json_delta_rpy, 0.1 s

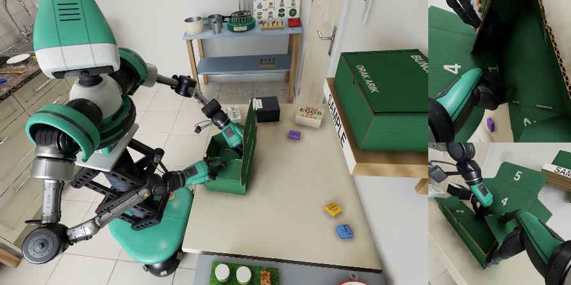R 476 -95 85, 35 46 -82, 74 40 54, 96, tips 15 -12 123, 25 98 126, 6 106 125, -10 40 66, -22 39 59. L 572 78 51, 43 33 -84, -47 88 11, 0, tips 16 -38 124, 24 -51 124, 7 -49 124, -10 -43 56, -22 -42 51. Base. Camera 681 -636 784, -23 69 -69, 97 20 -11

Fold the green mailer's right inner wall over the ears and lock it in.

{"right": {"position": {"x": -2.6, "y": 2.0, "z": -0.4}, "rotation": {"roll": 0.0, "pitch": -0.1, "yaw": -1.9}, "grip": 0.88}}
